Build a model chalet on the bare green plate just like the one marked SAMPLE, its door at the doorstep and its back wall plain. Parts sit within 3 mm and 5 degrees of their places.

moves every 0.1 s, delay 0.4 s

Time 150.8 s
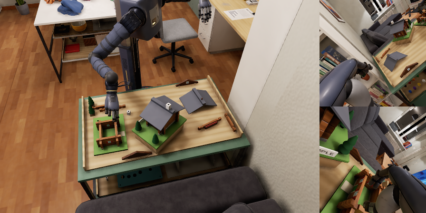C548 R439750454484597483522487403037t515521624i523573626m507572625r490541563l479539557e399722555 L576692625502596474493526596096t515512623i521394624m504394625r487393622l472396602e560695726

R556477470503498498500
R556480471503497498500
R557482471503497498500
R557485473504497498500
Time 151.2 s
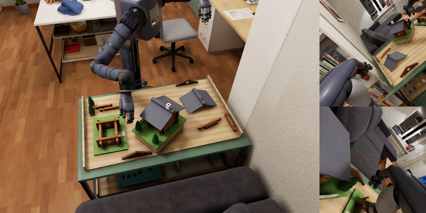C548 R462739442484598485524489404037t515521624i523573626m507572625r490540566l479539560e407720529 L576692625502596474493526596096t515512623i521394624m504394625r487393622l472396602e560695726

R552490478504496498500
R546495484504496498500
R544499488503497498500
R551505494503496498500
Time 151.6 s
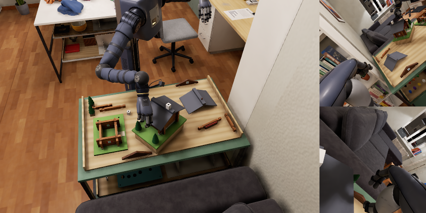C548 R487731429487599490528494404037t515521624i523573626m507572625r490540566l479539560e422710506 L576692625502597474493526596096t515512623i521394624m504394625r487393622l472396602e560695726

R560512502502495499500
R564519513501494499500
R562524523500495500500
R558527530499495500500
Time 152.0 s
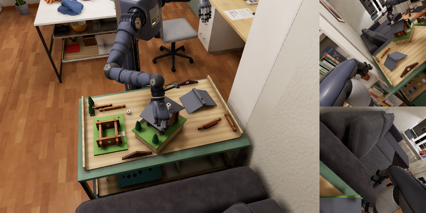C548 R506728422488599495531499405037t515521624i523573626m507572625r490540566l479539560e437699493 L576692625502597474493526596096t515512623i521394624m504394625r487393622l472396602e560695726

R555526534498496500500
R551528536499497500500
R550529536499497500500
R548530537499497500500
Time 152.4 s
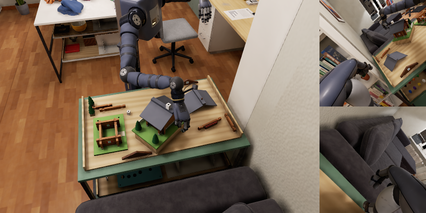C548 R532737428488599496538501407037t515521624i523573626m507572625r490540566l479539560e458705492 L577692625502597474493526596096t515512623i521394624m504394625r487393622l472396602e560695726

R546531537499497500500
R544531536500498500500
R541532534500498500500
R534530528500498500500
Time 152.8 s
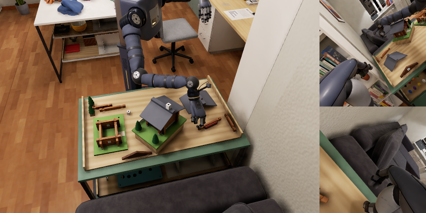C548 R554749443488599494542500409037t515521624i523573626m507572625r490540566l479539560e474713498 L577692625502597474493526596096t515512623i521394624m504394625r487393622l472396602e560695726

R526528522
R517521514
R510515508
R504508503
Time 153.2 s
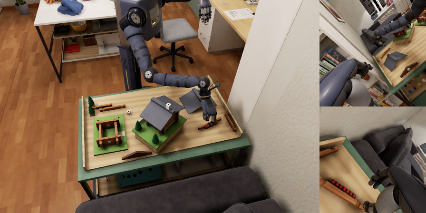C548 R573762458487599493545500411037t515521624i523573626m507572625r490540566l479539560e489718507 L577692625502597474493526596096t515512623i521394624m504394625r487393622l472396602e560695726

R501503501
hold
hold
R501506500501499500500
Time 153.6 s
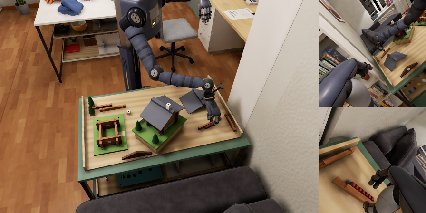C548 R579771463487599493546500411037t515521624i523573626m507572625r490540566l479539560e497720513 L577692625502597474493526596096t515512623i521394624m504394625r487393622l472396602e560695726

R501513500
R501517500
R500517500500500499500t500505500i500494500m499496500
R499513500m499495500
R499508500t500505500i500493500m500495500
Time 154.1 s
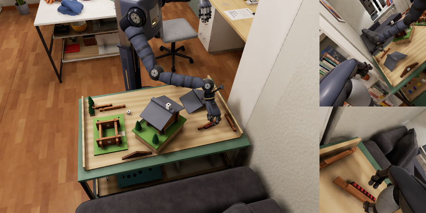C548 R580772463487599494546500411037t515521624i523573626m507572625r490540566l479539560e497720514 L577692625502596474493526596096t515512623i521394624m504394625r487393622l472396602e560695726

R500504500t500505500i500493500m500495500
Rt500504500i500493500m500495500
Rt499500500i500498499m500495500
Rt500501500i500497499m500499500
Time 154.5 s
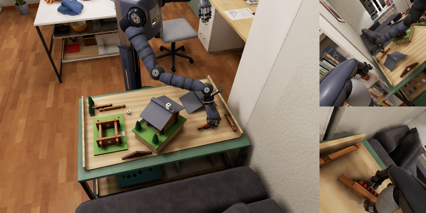C548 R580778463488599494546500411033t515523624i524570626m506570625r490540566l479539560e498721515 L577692625502597474493526596096t515512623i521394624m504394625r487393622l472396602e560695726

Rt501509498i499494498m500498499l500500499
Rt501516496i499491498m500495498r500500497l500500497
Rt502521494i499490497m500493497l501500497
R499500500t502519495r500500497
